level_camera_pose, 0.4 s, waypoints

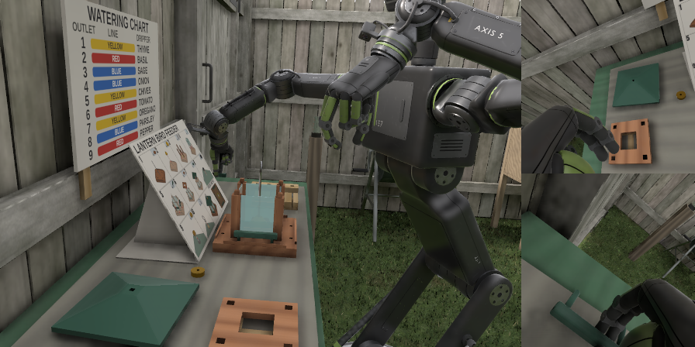R -143 391 1434, 0 100 -4, 10 4 99, 9, tips 16 35 124, 23 60 125, 7 59 125, -10 42 56, -22 41 51. L 149 114 674, 4 99 10, 92 -7 38, 29, tips 14 -24 124, 24 -69 125, 6 -69 125, -10 -40 66, -21 -39 60. Base. Camera 1271, 1 26 97, 100 -4 0
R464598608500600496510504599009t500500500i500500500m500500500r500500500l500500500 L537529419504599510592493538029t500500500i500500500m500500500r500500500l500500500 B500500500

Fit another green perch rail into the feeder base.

R484577586505595468495532595000t502519493i499491497m499491496 L531532449508593536572469563030
